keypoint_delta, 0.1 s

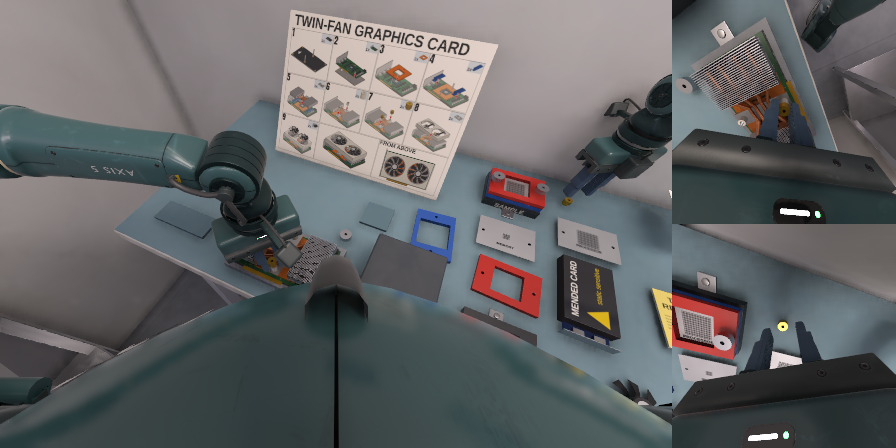R 516 427 396, -1 100 2, 99 1 10, 32. L -109 414 220, 0 100 -1, -89 0 -45, 15. Base. Head 0 54. Camera 473, 0 81 58, 100 0 0

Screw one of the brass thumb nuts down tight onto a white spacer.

R500500500 L501500500500500516497500484 B500500500
